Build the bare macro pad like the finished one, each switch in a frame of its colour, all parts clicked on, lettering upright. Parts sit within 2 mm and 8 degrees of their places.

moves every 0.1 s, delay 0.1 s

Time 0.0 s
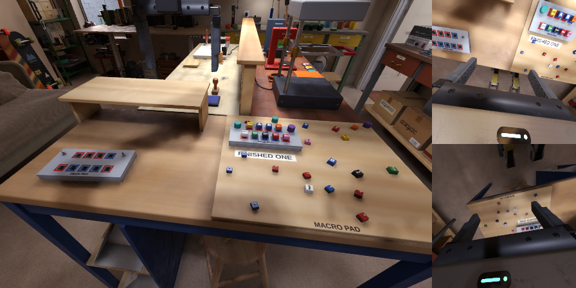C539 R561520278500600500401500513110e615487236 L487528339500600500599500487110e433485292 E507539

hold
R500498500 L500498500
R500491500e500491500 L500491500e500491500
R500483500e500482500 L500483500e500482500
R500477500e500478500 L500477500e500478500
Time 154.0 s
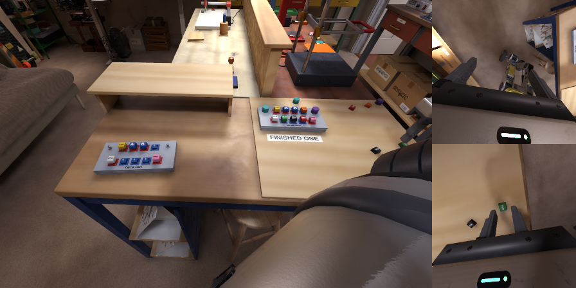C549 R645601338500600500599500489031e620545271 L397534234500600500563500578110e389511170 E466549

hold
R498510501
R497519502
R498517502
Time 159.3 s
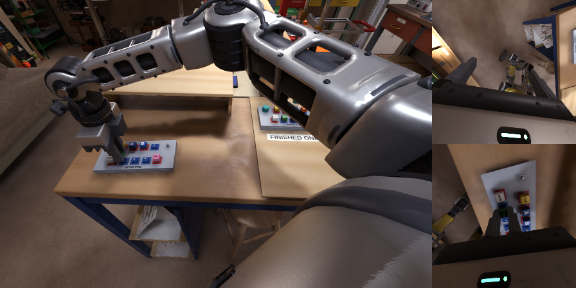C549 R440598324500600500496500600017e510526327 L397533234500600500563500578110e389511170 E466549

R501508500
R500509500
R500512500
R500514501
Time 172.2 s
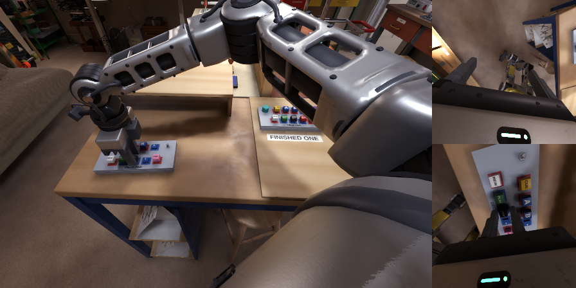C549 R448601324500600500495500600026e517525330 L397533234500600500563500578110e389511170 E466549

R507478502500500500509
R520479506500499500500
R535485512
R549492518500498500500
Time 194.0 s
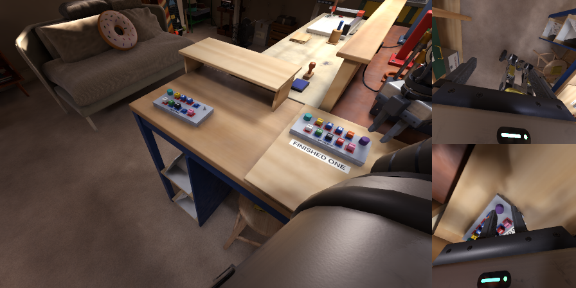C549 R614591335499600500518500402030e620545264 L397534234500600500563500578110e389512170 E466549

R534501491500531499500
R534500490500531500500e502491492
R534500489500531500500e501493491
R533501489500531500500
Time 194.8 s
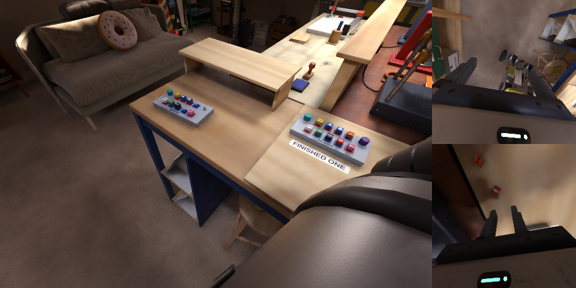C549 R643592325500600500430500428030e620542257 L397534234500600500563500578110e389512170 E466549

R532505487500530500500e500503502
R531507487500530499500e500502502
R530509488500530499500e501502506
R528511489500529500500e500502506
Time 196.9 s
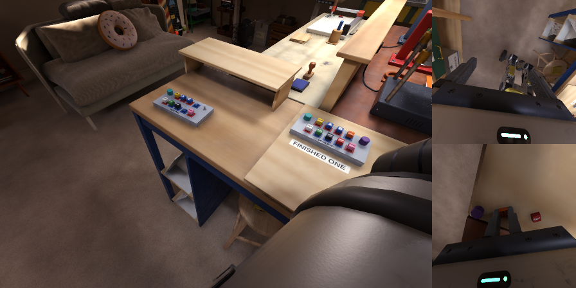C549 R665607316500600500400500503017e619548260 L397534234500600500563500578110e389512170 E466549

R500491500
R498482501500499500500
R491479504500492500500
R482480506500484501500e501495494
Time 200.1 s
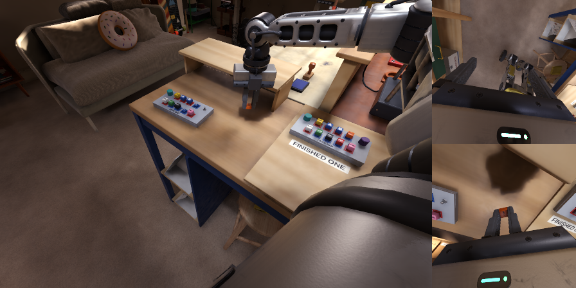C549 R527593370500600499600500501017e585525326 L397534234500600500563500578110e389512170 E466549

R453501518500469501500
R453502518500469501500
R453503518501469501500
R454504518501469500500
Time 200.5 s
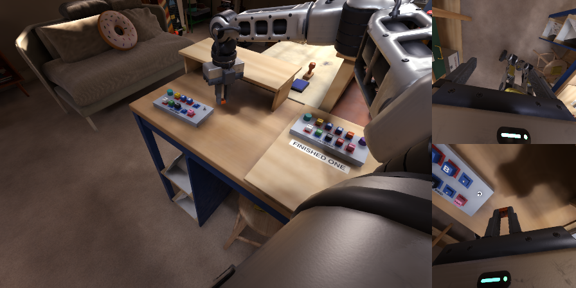C549 R506593378500600499589501546017e565525334 L397534234500600500563500578110e389512170 E466549

R457506516501472500500
R462507515501475500500
R473508511501481500500
R483509507500487501500
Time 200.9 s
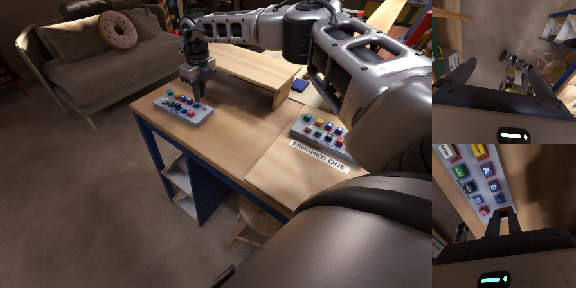C549 R488596384500600499564500577017e543529337 L397534234500600500563500578110e389512170 E466549

R493506504500493501500
hold
hold
hold
R500500500
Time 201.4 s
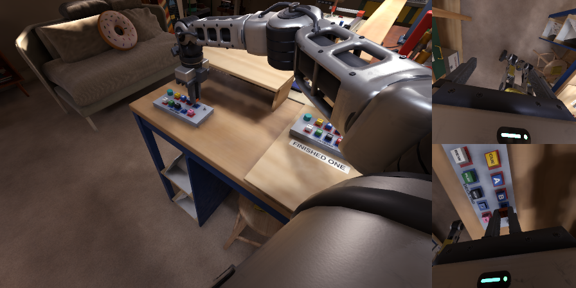C549 R485598386499600499557501582017e536531336 L397534234500600500563500578110e389512170 E466549

hold
R500502500
R501506501
R501509501501500499500
R501508500
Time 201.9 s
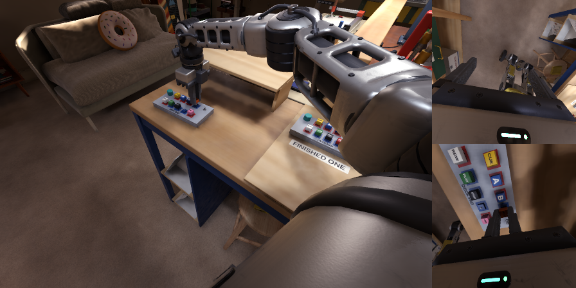C549 R485600386500600500557501582017e536532336 L397534234500600500563500578110e389512170 E466549

R500508499
R500511500
R500512500
R500516500
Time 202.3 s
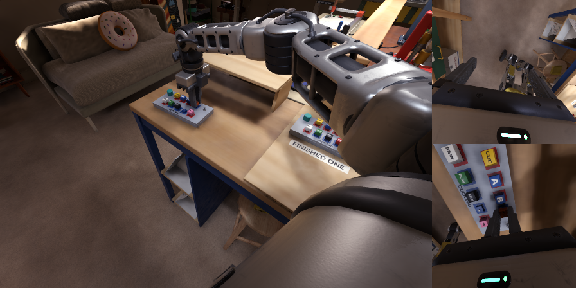C548 R485602386500600501557499582017e535533336 L397534234500600500563500578110e389512170 E466549

R500517500
R500517500
R500513500499500500500
R500507500
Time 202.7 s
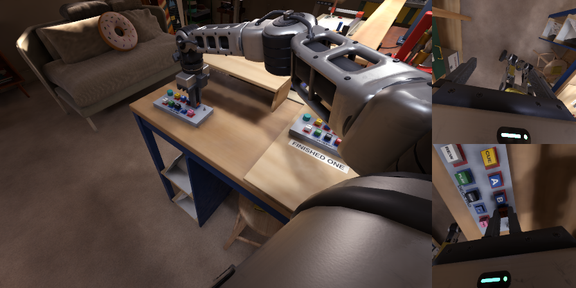C548 R485603387500600501557499582017e535534337 L397534234500600500563500578110e389512171 E466549

R500503500
R500500500
R500499500
hold
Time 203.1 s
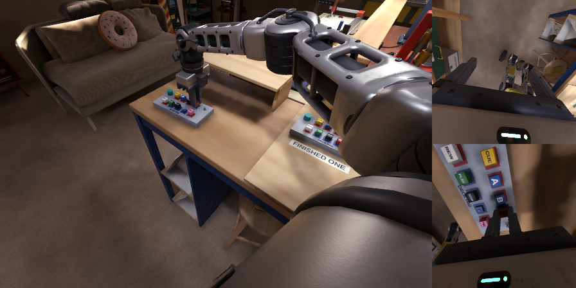C549 R486602386500600500557500582017e536533336 L397534234500600500563500578110e389512170 E466549

hold
hold
R500498500
hold
hold
R500498500500500500510
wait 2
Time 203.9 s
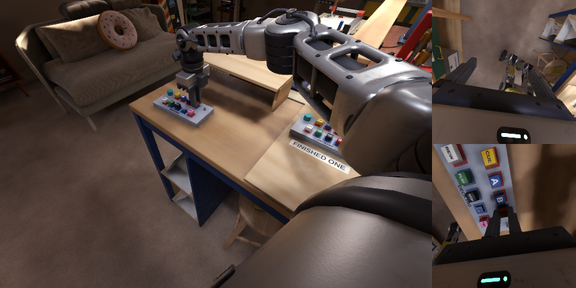C549 R486602386500600500557500582018e536533336 L397534234500600500563500578110e389512170 E466549

hold
R500495500
R500484500
R508480497500504500504
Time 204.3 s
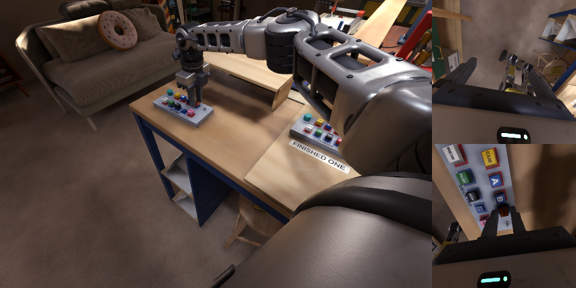C549 R485601386500600500557500582027e536532336 L397534234500600500563500578110e389512170 E466549

R523485492500510500500e531483503
R539491486500516500500e550483501
R551494480500522500500e562489497
R558496478500525500500e565492491
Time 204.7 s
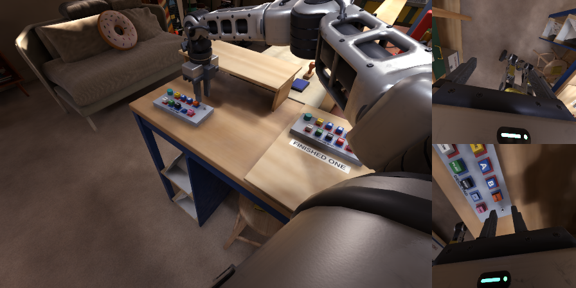C549 R495594382500600500568500573031e549525337 L397534234500600500563500578110e389512170 E466549

R560498477499526500500e563496485
R560499477499526500500
R561500478500526500500
R561500477500526500500
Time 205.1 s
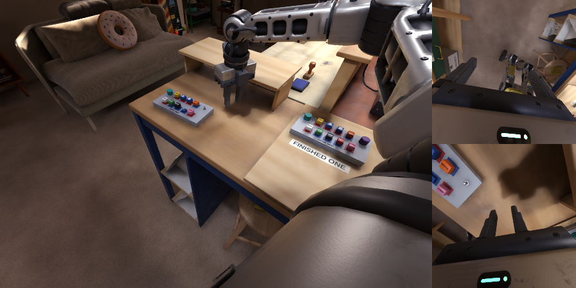C549 R520593373500600500590500543031e577524330 L397534234500600500563500578110e389512170 E466549

R561500477499525500500
R560500478499525499500
R560500478499525499500
R560500477500525500500
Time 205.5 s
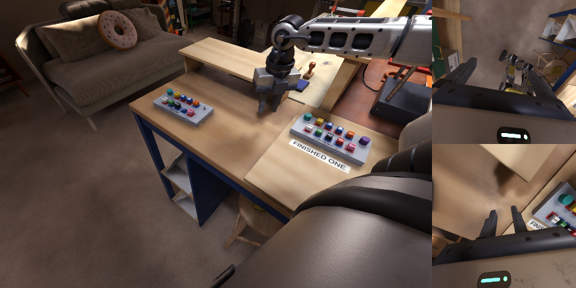C549 R546593363500600501600500506031e600528315 L397534234500600500563500578110e389512170 E466549

R560500477500526500500
R560500478499526500500e526517452
R560500478499525499500e521517452
R560501477500525499500e516516452
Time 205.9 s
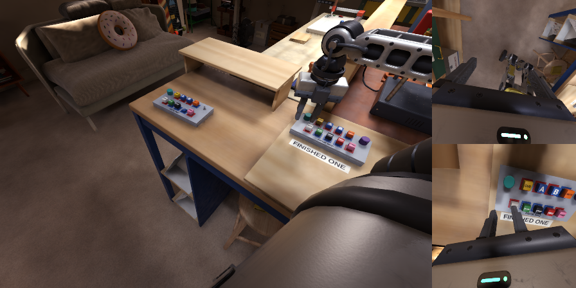C549 R572592353500600500595501467031e614535294 L397534234500600500563500578110e389512170 E466549

R560500477500525500500e512513453
R560500478500525500500e508510457
R560500477499525499500e505507462
R560501477499526499500e502507468
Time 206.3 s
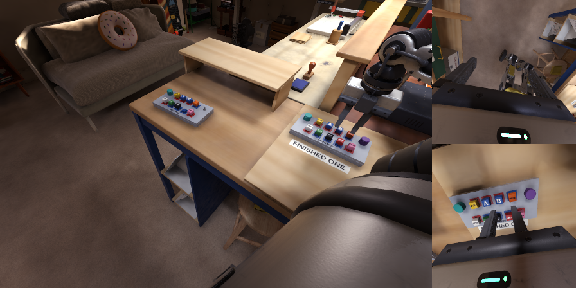C549 R598593343499600501576501435031e620541273 L397534234500600500563500578110e389512170 E466549

R560501478500526500500e501504472
R560502478500525500500e500502477
R560504478500525499500e499503482
R557508479500524499500e499502487
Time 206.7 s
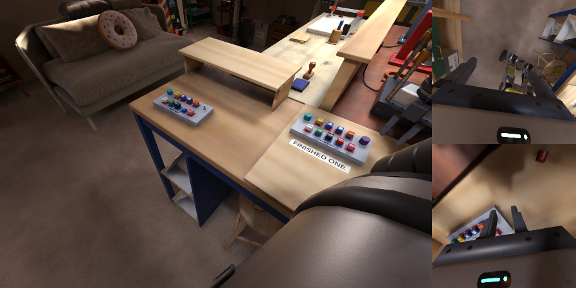C549 R624593332499600500545500411031e620543260 L397534234500600500563500578110e389512170 E466549

R551511481500522500500e499502492
R540513485500518500500e499503497
R527514490500513499500e499504499
R515511495500508499500
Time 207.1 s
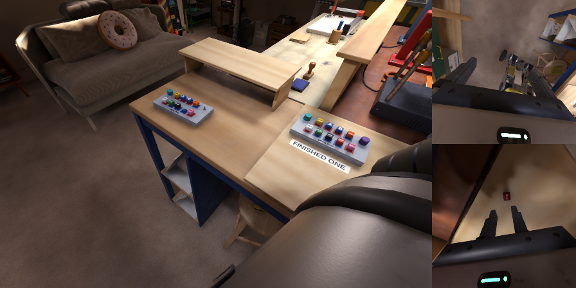C549 R646597324499600500514500401031e620545257 L397534234500600500563500578110e389512170 E466549

R505505499
hold
hold
R500500500
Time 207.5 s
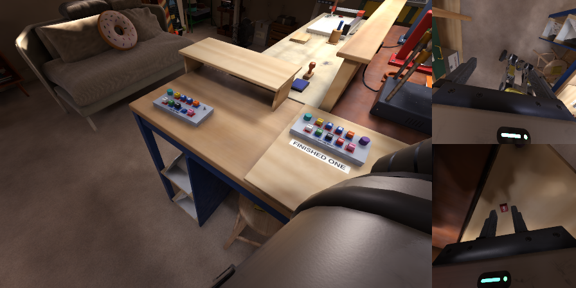C549 R650600323500600500507500400031e620546257 L397534234500600500563500578110e389512170 E466549

R500506500
R498516500499500500500
R498519500
R499514501
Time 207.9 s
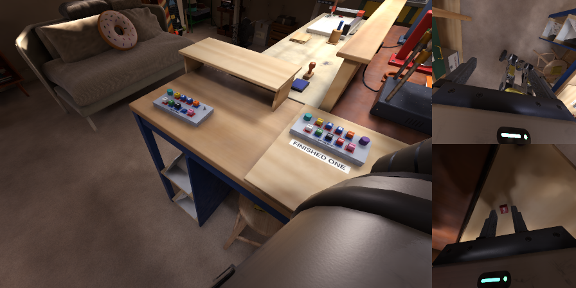C549 R650603323500600500507500400031e619546257 L397534234500600500563500578110e389512170 E466549

R500507500
R500502500
R500501500500500500477
hold
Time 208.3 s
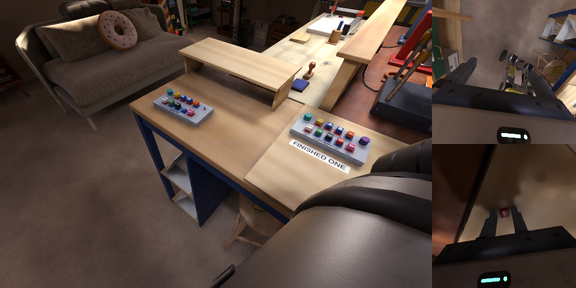C549 R649607323500600500507500400031e619547257 L397534234500600500563500578110e389512170 E466549

hold
hold
R500496499
R500487499
R494479502500497500500e501496499
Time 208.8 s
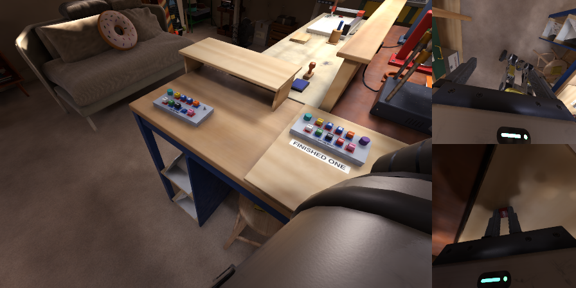C549 R649607323500600499507499400017e619547257 L397534234500600500563500578110e389512170 E466549

R483477506500491500500
R469479510500485500500
R454482514500480500500
R444487518500477500500e501497507
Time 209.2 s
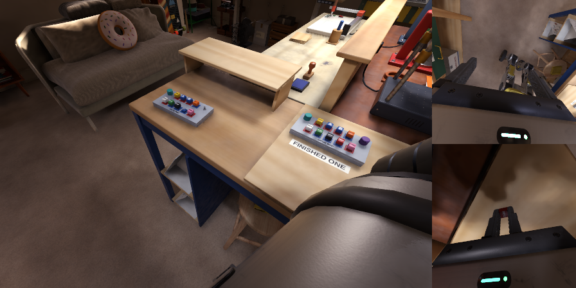C549 R642597325500600500519500402017e620544256 L397534234500600500563500578110e389512170 E466549

R441491519500476501500e501499513
R441495519500476501500e500501519
R441498519499477501500e500499523
R441499519500477501500e500495527
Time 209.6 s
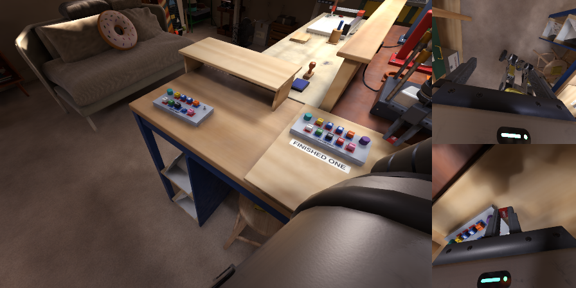C549 R617593333501600500552499415017e620544261 L397534234500600500563500578110e389512170 E466549

R440500519500476500500e498496533
R440500519500476500500
R441500519500477501500
R441501518500477501500
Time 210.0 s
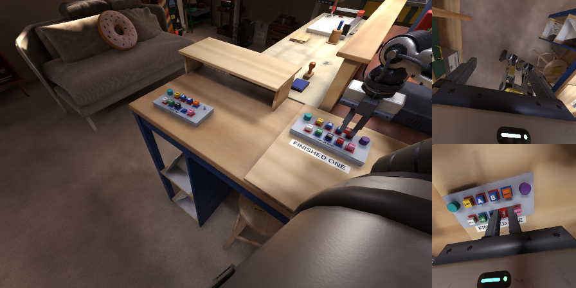C549 R591593341501600500579499438017e619541275 L397534234500600500563500578110e389512170 E466549

R441501519500476501500
R441500519500476501500
R441500519500477501500
R441500519500477500500
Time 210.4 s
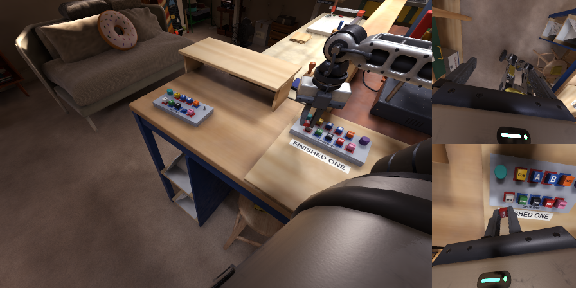C549 R566593350500600499595499470017e613534296 L397534234500600500563500578110e389512170 E466549

R441500519500477500500
R441500519501477501500e459483542
R441500519501476501500
R441499519500476501500
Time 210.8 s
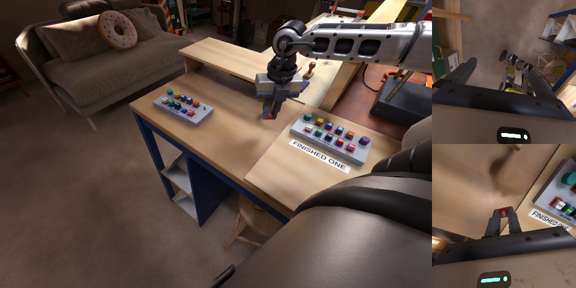C549 R540594358501600499600499504017e598527317 L397534234500600500563500578110e389512170 E466549

R440500518500477500500
R440500519501477500500
R441500519501476501500
R441502518500476501500
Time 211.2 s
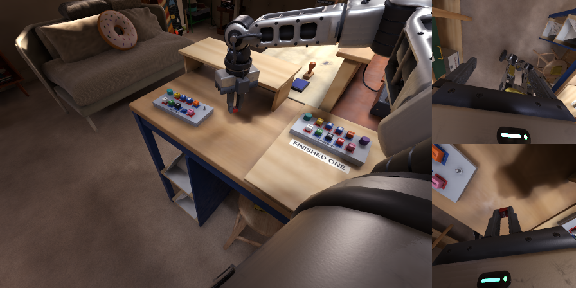C549 R514593366501600500592499539017e575523331 L397534234500600500563500578110e389512170 E466549

R441503518500476501500
R443505518500478500500
R449507517501480500500
R459509513501483501500
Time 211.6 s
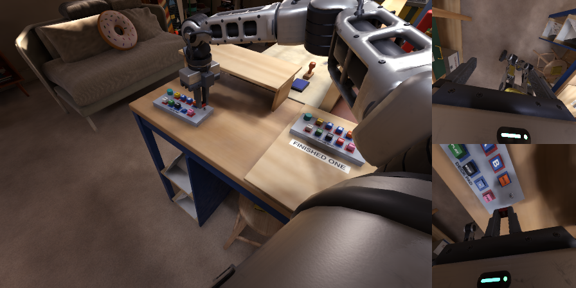C549 R489595374501600499573500569017e548526337 L397534234500600500563500578110e389512170 E466549

R472510509501487501500
R485508506501492500500
R495504503
R500500501500500500500
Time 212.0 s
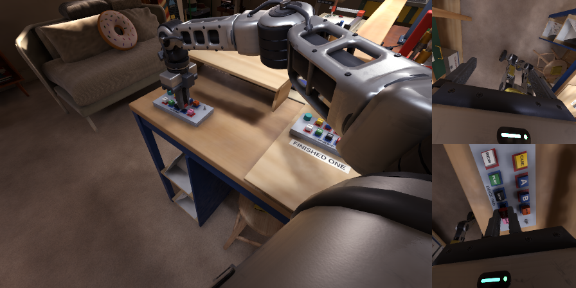C549 R476599378500600500557500582017e532530335 L397534234500600500563500578110e389512170 E466549

hold
hold
hold
R500503499
R501506499
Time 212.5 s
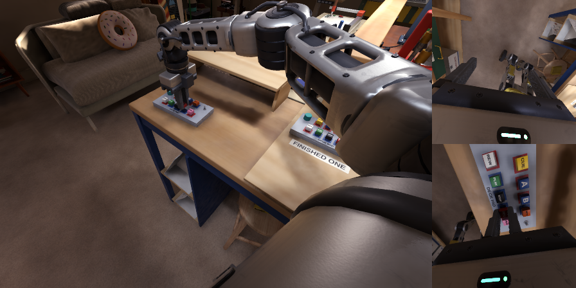C549 R475599379500600500557500582017e531530335 L397534234500600500563500578110e389512170 E466549

R501507499
R500507500
R500510500
R500512500
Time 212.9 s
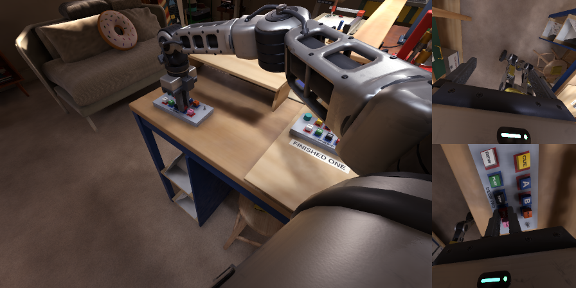C549 R476601378500600500557500582017e531532335 L397534234500600500563500578110e389512170 E466549

R500514500
R500516501
R500517501
R500516501
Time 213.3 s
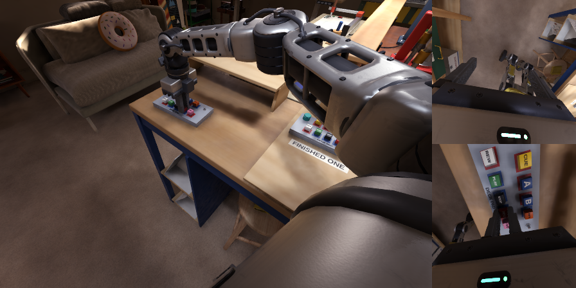C548 R475602379500600500558500582017e530533336 L397534234500600500563500578110e389512171 E466549

R500511501500499500500
R500505501
R500502501
R500500501
